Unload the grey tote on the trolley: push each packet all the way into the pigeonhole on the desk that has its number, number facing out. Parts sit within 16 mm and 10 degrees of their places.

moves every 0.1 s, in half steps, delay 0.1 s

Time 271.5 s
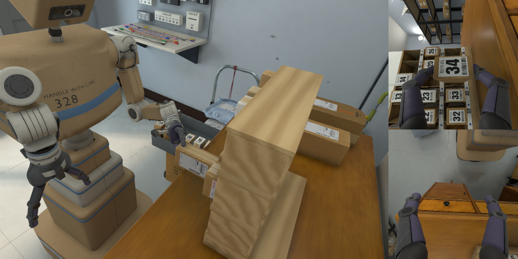C534 R430624343500600500549500587126t500426646i500574647e384546318 L503621391526500403500600500066t500542645i500459646e447645491

L536492481
L550492473
L557492470
L564494466
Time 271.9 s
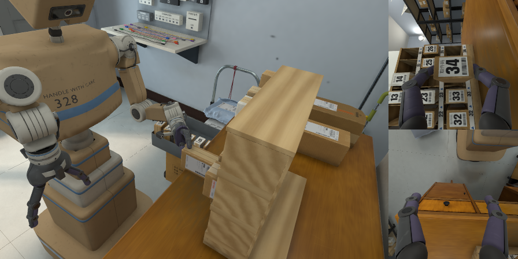C534 R430624342500600500549500587126t500426646i500574647e384546318 L511620387526500403501600500066t500542645i500459646e455641487

L571496461
L578500457
L580502456
L573504459
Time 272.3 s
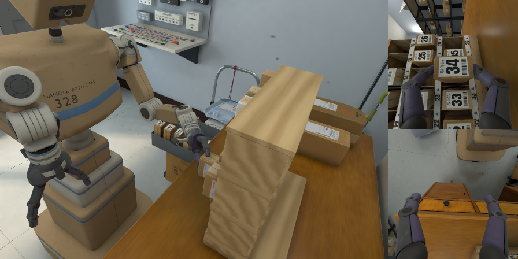C534 R430624343500600500549500587126t500426646i500574647e384546318 L524621379526500403501600500066t500542645i500459646e465635481

L562502466t500474495i500538490
L547500476t500491499i500514498
L533498485t500501500i500499500
L516496492t500503500i500497500
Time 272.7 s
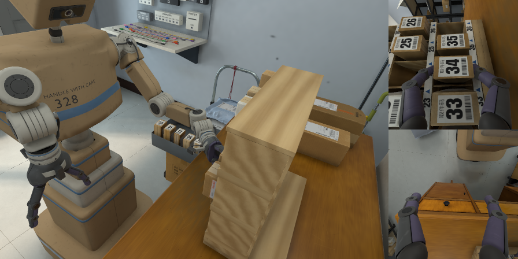C534 R430624342500600500549500587126t500426646i500574647e384546318 L538622371525500403501600500068t500544645i500459646e478622474

L506496498t500504500i500496500
Lt500506500i500492500
L497498503t500506500i500494500
L485498511t500502500
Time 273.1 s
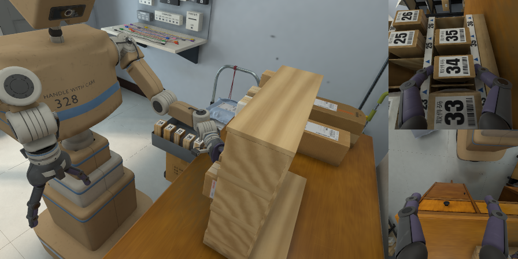C534 R430624343500600500549500587126t500426646i500574647e384546318 L540622370526500403501600500078t500548645i500454646e479621473

L471496520i500499500
L455494534498498501500
L440490548497496505500e436562524
L435486569493490511500
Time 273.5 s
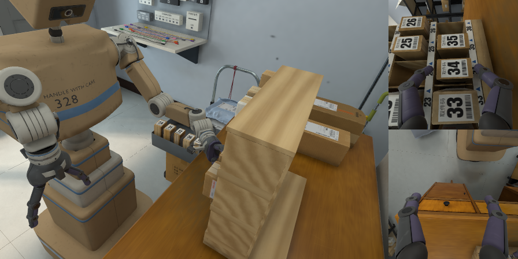C534 R430624342500600500549500587126t500426646i500574647e384546318 L535621373526500404501600500083t500551645i500451646e474627476

L437482587491484516500t500499500i500501500
L446486603489480523500t500493501i500509500
L456494606488480527500t500497500i500503500
L466502605486480528500t500492500i500512500
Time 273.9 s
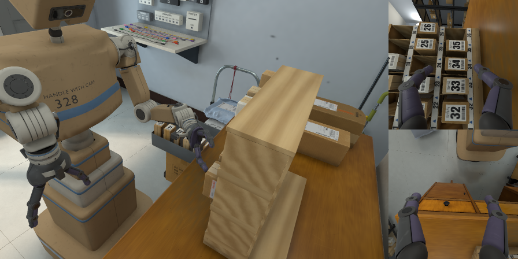C534 R430624342500600500549500587126t500426646i500574647e384546318 L523619390536500407490599495080t500549646i500452646e455641484

L474510604485480530500t500501500i500498500
L483516601486480532500
L492524600488480532500
L495530599488480532500
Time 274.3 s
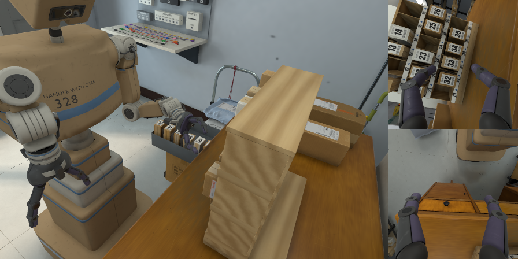C534 R430624343500600500549500587126t500426646i500574647e384546318 L517621411550501413470594484073t500546646i500456647e439647494

L499534597488482534500
L503536596488482534500e463500546
L506536593490482533500e470496544
L509540594490482533500e476496548
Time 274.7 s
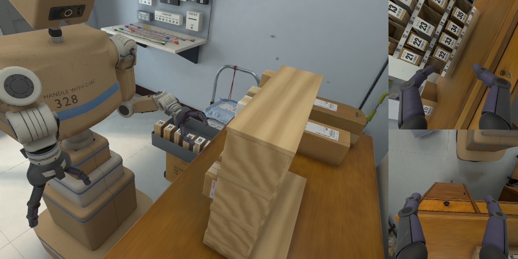C534 R430624343500600500549500587126t500426646i500574647e384546318 L517628431560508420452583472076t500547646i500454646e429648505

L511540589490484533500e485494549
L512540587490484533500
L513538582491482535500
L514538580491482535500
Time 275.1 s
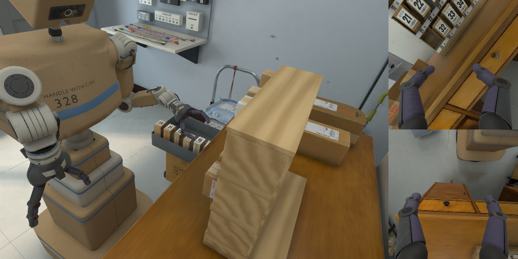C534 R430624343500600500549500587126t500426646i500574647e384546318 L520639452566519428436565459077t500547646i500454646e425646518

L517536576490482533500
L518536572492482532500
L519538569493480534500
L521538563494480534500
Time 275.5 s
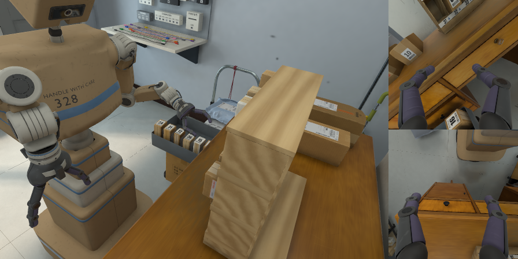C534 R430624343500600500549500587126t500426646i500574647e384546318 L524646466569530434429548448077t500547646i500454646e425644525

L522540558494478532500
L521542554496478531500
L521542550498478530500
L522544547498476530500
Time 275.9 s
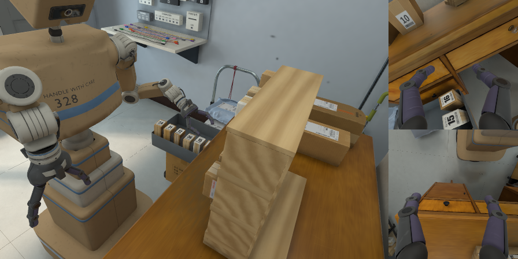C534 R430624343500600500549500587126t500426646i500574647e384546318 L528655479570543443429528435077t500547646i500454646e429642530

L524546545498474530500
L525550542500472530500
L525552538501472527500
L524554534501472527500
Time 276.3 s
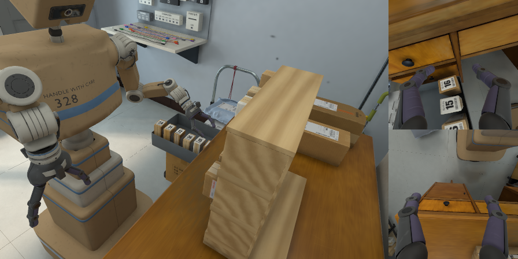C534 R430624343500600500549500587126t500426646i500574647e384546318 L534666488568557454438512423077t500547646i500454646e434642532

L522552528500474525500
L518546521501478521500
L511536515501482515500
L504518507501490508500
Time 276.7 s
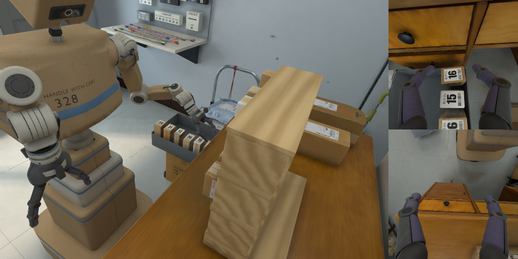C534 R430624343500600500549500587126t500426646i500574647e384546318 L538678494564569466451502413077t500547646i500454646e440642529

L501504504501496504500
L501498502
hold
hold
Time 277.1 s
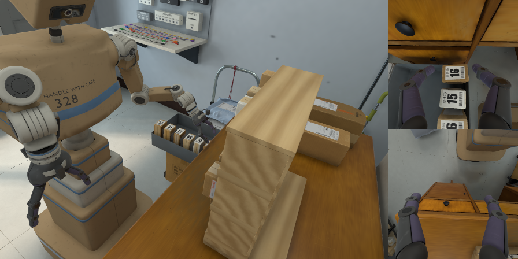C534 R430624343500600500549500587126t500426646i500574647e384546318 L539681496563572469455501411077t500547646i500454646e441643528

hold
hold
L497498499
L497496497
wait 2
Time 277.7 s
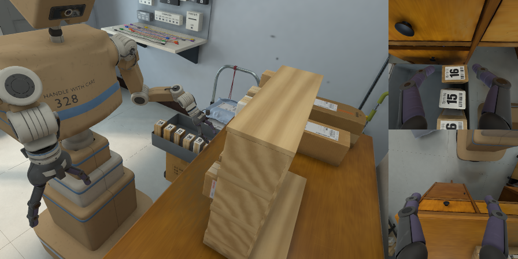C534 R430624343500600500549500587126t500426646i500574647e384546318 L539680495563572469455501411077t500547646i500454646e441643528

hold
L497520499
L497544499
L497562499
L498564501
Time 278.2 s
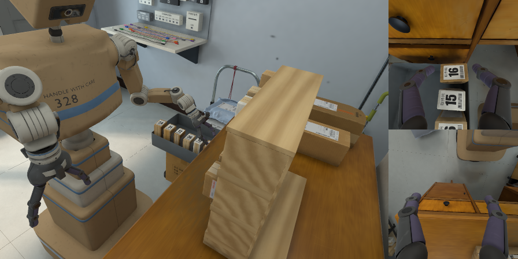C534 R430624343500600500549500587126t500426646i500574647e384546318 L539687495562572469455500411077t500547646i500454646e440643526

L497554499
L498538501t500494500i500506500
L500520500t500488500i500512500
L498506501t500488500i500512500
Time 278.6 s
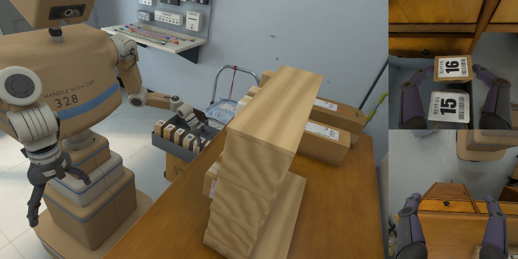C534 R430624343500600500549500587126t500426646i500574647e384546318 L539697495562572469455500411071t500544646i500456646e439644524

L498500501t500495500i500508500
L498496501t500484497i500527495
L498486501t500472493i500544487
L500470500t500468491i500549483
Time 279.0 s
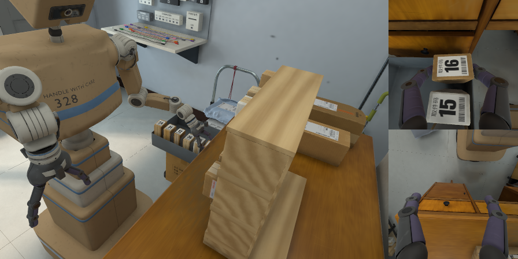C534 R430624343500600500549500587126t500426646i500574647e384546318 L539698495563572469455501411067t500541646i500458647e439644524

L500442500t500466490i500550482
L498420501
L498400501
L500388500499502498500
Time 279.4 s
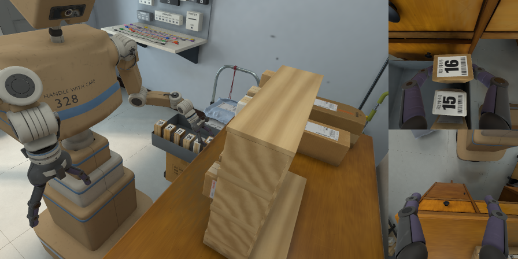C534 R430624343500600500549500587126t500426646i500574647e384546318 L539688495563572469455501411064t500540646i500459646e439644525

L494394500501506489500
L486408503500510481500
L479420513502516474500
L478422529502520470500
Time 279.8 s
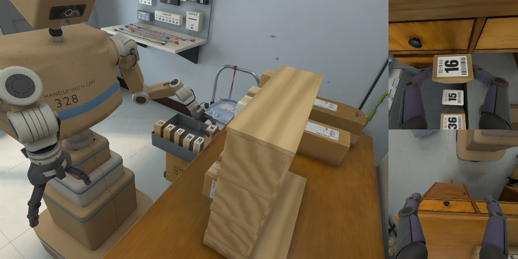C534 R430624343500600500549500587126t500426646i500574647e384546318 L538668495567567467453504412064t500540646i500459646e442642529

L475424538504524467500
L475424538504526467500
L473422532504526469500
L472422524503528472500
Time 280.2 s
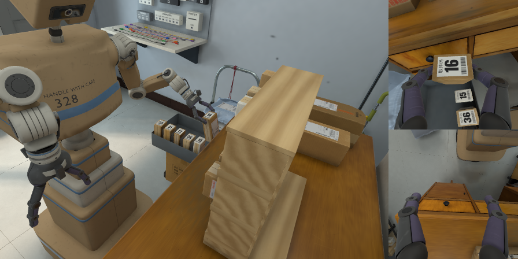C534 R430624343500600500549500587126t500426646i500574647e384546318 L533652501574552458442518421064t500540646i500459646e434639538

L473424513504530473500
L473426503504532475500
L474426492504532475500e498466545
L475430481502534476500e505464545
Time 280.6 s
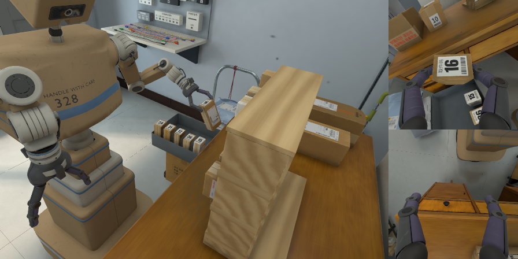C534 R430624343500600500549500587126t500426646i500574647e384546318 L527635504572539442430534437064t500540646i500459646e431631549

L476432468502534476500
L480434458502534476500
L484436446501534477500
L486436439501534477500
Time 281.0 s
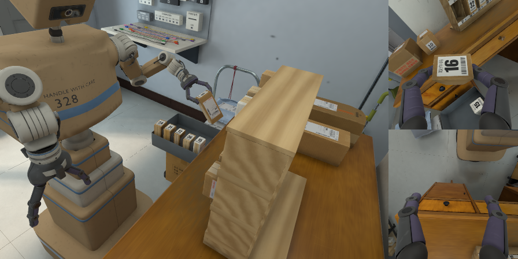C534 R430624343500600500549500587126t500426646i500574647e384546318 L523623498563531429425545453064t500540646i500459646e433628554

L488440432501534477500
L487442424500534475500
L487448418500532475500
L489450411499530473500
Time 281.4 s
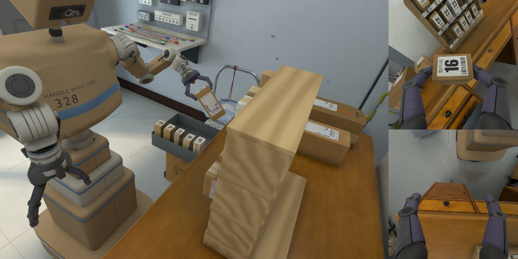C534 R430624343500600500549500587126t500426646i500574647e384546318 L521611483548522415424558472064t500540646i500459646e443625555

L489454405500526470500
L489458398500524470500
L485466393500522468500
L484472389500518468500
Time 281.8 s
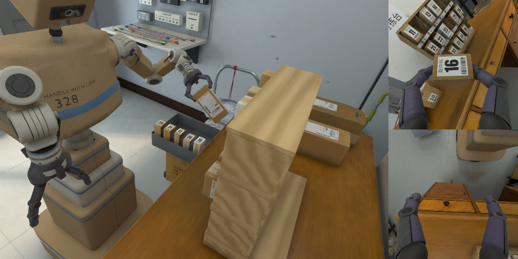C534 R430624343500600500549500587126t500426646i500574647e384546318 L518601461533514407434575488064t500540646i500459646e460623549

L479482389500514470500
L475488388500510470500e548526423
L468492388499508473500e537532411
L462492388499508473500e529532406
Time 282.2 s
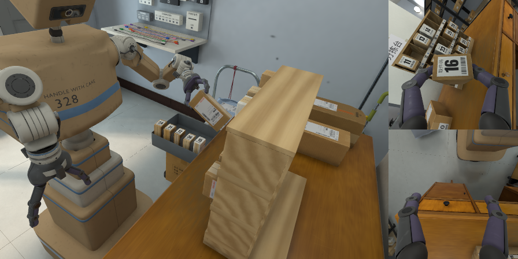C534 R430624343500600500549500587126t500426646i500574647e384546318 L515599441527509404449586494064t500540646i500459646e468626540

L456488390500506475500
L453482393500504475500
L453474398498504475500
L451466400497504478500
